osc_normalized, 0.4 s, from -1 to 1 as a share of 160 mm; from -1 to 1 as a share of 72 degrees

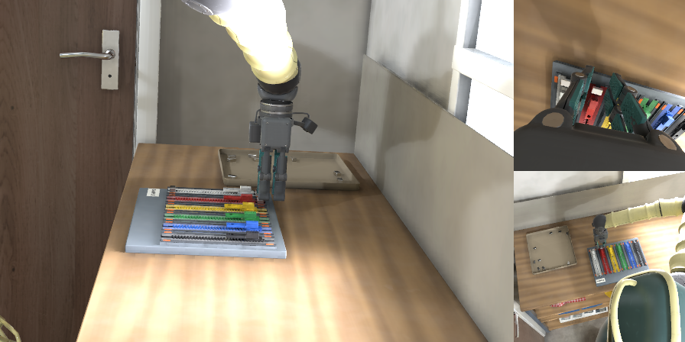R 618 -414 50, 1 0 -100, -55 -84 0, 30. Base. Camera -390 -1676 509, 59 77 -26, 80 -59 6

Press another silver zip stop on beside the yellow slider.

[0.331, 0.170, 0.167, 0.001, -0.001, -0.341, 0.46, 0.000, 0.000, 0.000]
